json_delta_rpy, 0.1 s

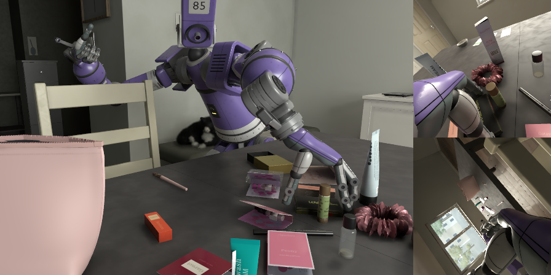R 532 -73 360, -12 79 60, 30 61 -74, 79, tips 15 -1 124, 21 93 125, 4 94 125, -12 94 122. L 442 747 22, 8 8 -99, 62 -78 -1, 95, tips 15 9 124, 21 -98 126, 4 -103 125, -12 -104 122. Camera 963 1039 268, -63 -74 -22, -76 65 0

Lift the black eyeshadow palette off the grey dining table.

{"left": {"position": {"x": 0.1, "y": 0.1, "z": -2.5}}}
